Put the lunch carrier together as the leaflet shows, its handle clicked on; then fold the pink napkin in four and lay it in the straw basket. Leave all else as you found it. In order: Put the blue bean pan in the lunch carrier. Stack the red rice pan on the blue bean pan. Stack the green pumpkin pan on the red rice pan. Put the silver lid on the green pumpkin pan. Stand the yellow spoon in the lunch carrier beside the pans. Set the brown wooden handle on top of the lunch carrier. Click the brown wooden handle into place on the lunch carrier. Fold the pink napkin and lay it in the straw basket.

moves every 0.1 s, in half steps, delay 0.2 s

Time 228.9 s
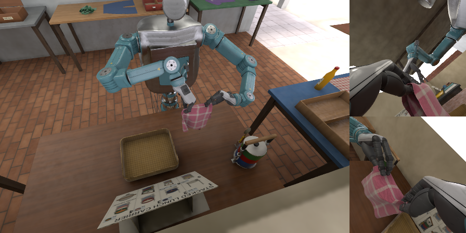C553 R523644372500600500559500419000t517534624i522549625m503546625e436613389 L549644381413539471537592513000t514463626i521450626m506448627e620642462

hold
hold
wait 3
R500500500500504500500 L500500500500498500500
R500500500500510500500 L500500502500496500500
R500500500500516502500 L500500502500492500500
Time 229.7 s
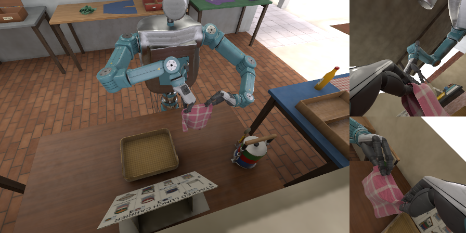C553 R523644372500600500558500419000t517534624i522549625m503546625e436613389 L549644381412538471535593513000t514463626i521450626m506448627e619643462

R500500500500524500500 L502500502500490500500
R500500500500530500500 L502500502500488500500
R500500500500534500500 L500500502500486500500
R500500500500536500500 L500500504500486500500
R500500500500536500500e532488500 L500498504500486500500
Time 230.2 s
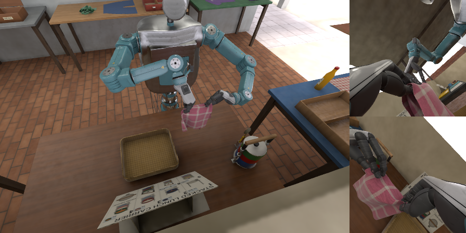C553 R523644372500600500541500409000t517534624i522549625m503546625e440612388 L549644381415538463534593515000t514463626i521450626m506448627e621643465

R500500500500534502500 L500500502500488500500
R498498500500528502500e522480501 L500500502498490500500
R498500500500520500500e516476501 L500500500498492500500
R500500500500512500500 L500498500500494500500
hold
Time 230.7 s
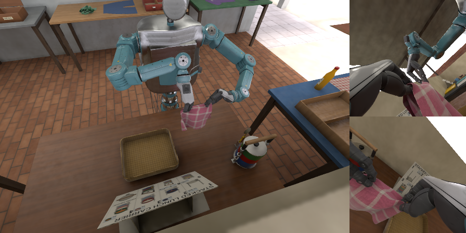C553 R522644372500600500512500401000t516534624i522548625m503546625e447609388 L549644381419537454533593519000t514463626i521450626m506448627e622645470

R500500500500502502500
hold
hold
hold
hold
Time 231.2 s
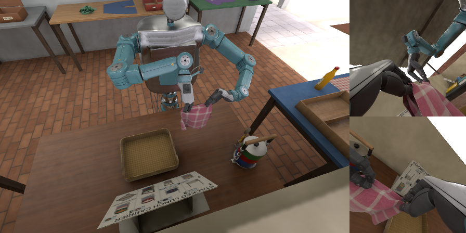C553 R523644372500600500508500400000t516534624i522548625m503546625e449607388 L549644381420538453532593519000t514463626i521450626m506448627e622645471

hold
hold
hold
hold
hold
hold
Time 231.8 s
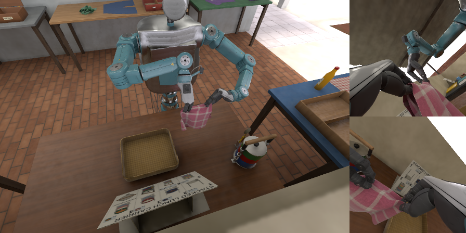C553 R523644372499600500508500400000t516534624i522548625m503546625e449607388 L549644381420538453532593519000t514463626i521450626m506448627e622645471

hold
B500499502
B498494506
B495487511
B493480517
B492473523
B490468528
B488462533
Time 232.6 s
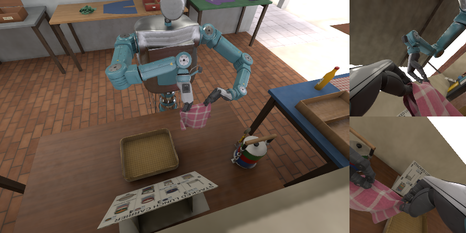C553 R521644373499600500512500401000t516534624i522548625m503546625e447607387 L547644383422538450532593520000t514463626i521450626m506448627e618645476

B486457538
B485452542
B484448546
B484444549
B483441552
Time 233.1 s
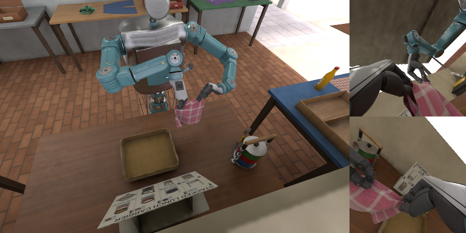C553 R514644377499600500525500403000t516534624i522548625m503546625e438607381 L538644391429537440528593524000t514463626i521450626m506448627e596645492

B482438555
B481435557
B481434558
R498500498 B481433558
B480433558
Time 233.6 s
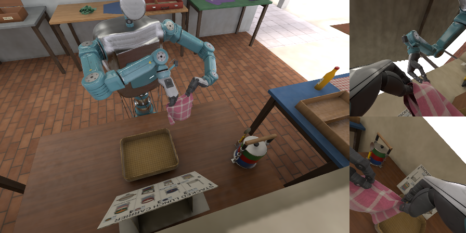C553 R503644382499600500544500410000t516534624i522548625m503546625e428607370 L524644400443537427523593530000t514463626i521450626m506448627e559645511

B480433558
B481434558
B482436556
B482438554
B483441552
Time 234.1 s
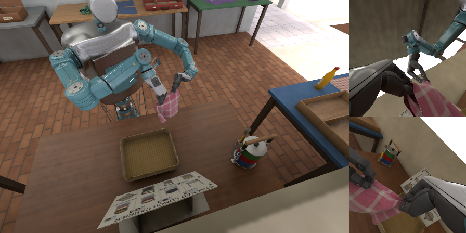C553 R489643384499600500564500423000t516534624i522548625m503546625e419607356 L505644407462538416515593534000t514463626i521450626m506448627e514645523

B483445549
B484449545
B486453541
B487458536
B489464532
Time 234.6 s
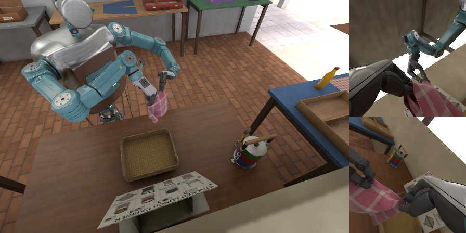C553 R477644383499600500578500437000t516534624i522548625m503546625e414607342 L488644409479538410508593537000t514463626i521450626m506448627e474645524

B490470527
B492476522
B494482516
B496488511
B498494505
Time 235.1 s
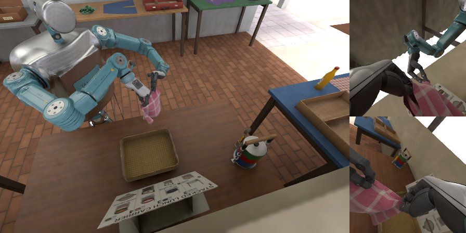C553 R470644382499600500584500446000t516534624i522548625m503546625e412607333 L478644408490538408504593537000t514463626i521450626m506448627e451645522

hold
hold
hold
hold
hold
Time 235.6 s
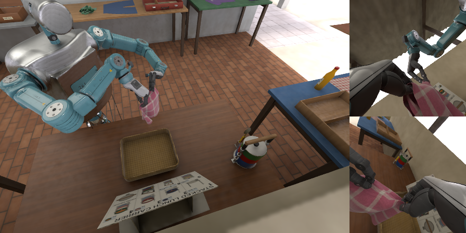C553 R469644382499600500586500448000t516534624i522548625m503546625e412607331 L477644408492538408503593537000t514463626i521450626m506448627e447645521

R500500500 L500500500
hold
hold
hold
hold
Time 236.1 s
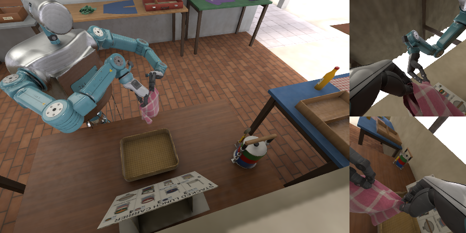C553 R469644382499600500585500448000t516534624i522548625m503546625e412607331 L477644408492538408503593537000t514463626i521450626m506448627e447645521

hold
hold
hold
hold
hold
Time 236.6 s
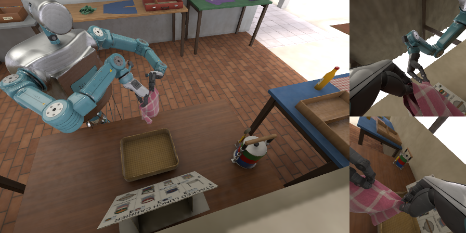C553 R469644382499600500586500448000t516534624i522548625m503546625e412607331 L477644408492538408503593537000t514463626i521450626m506448627e447645521

hold
R509502482500494500500 L503502484500494500500
R520506463500486500500 L508506466500488500500
R531508440500478500500 L511508447500482500500
R539510428500474500500 L515508435500478500500
R542512422500470500500 L514510427500476500500
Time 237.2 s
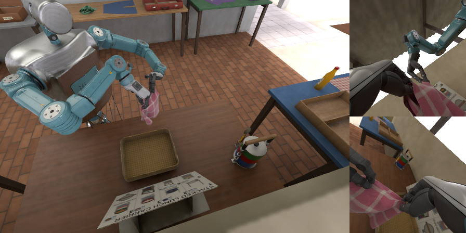C553 R471644378499600500588501452000t516534624i522548625m503546625e410608329 L477645405495538407502593537000t514463626i521450626m506448627e447647518

R544512420500468500500 L514512425500474500500
R544510420500466498500 L516512423500474500500
R544512422502466498500 L516512421500474500500
R546512420500466498500 L516510421500474498500
R546512422500468498500e492504492 L516512421500474500500
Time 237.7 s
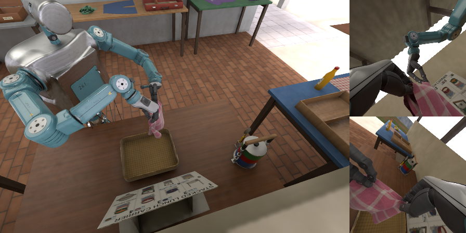C553 R482647358499600499598501478000t516534624i522548625m503546625e402612318 L482648386515538408493593537000t514463626i521450626m506448627e447657503

R542510426500470498500 L516510423500474500500
R539508432500472498500 L515510429500476500500
R529508446500478500500 L511508443500480500500
R522506463500484500500 L508506462502486500500
R511502481 L505502482500492500500
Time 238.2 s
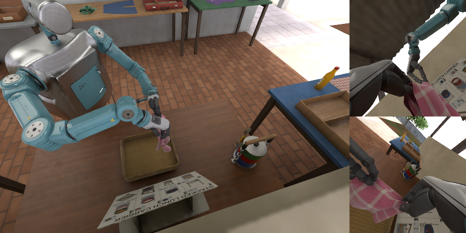C553 R493650338500600500600500506000t516534624i522548625m503546625e401614317 L487650365534537414486593535000t514463626i521450626m506448627e440668480

L502500494500496498500
R500500500 L500500500
hold
hold
hold
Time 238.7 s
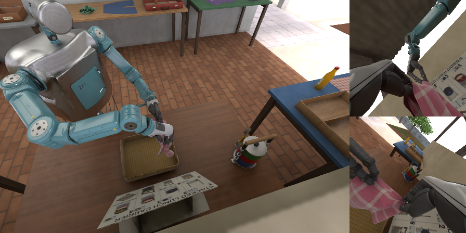C553 R496650333500600500599500513000t516534624i522548625m503546625e402614319 L489651360540538417484593534000t514463626i521450626m506448627e436670472

hold
hold
hold
hold
hold
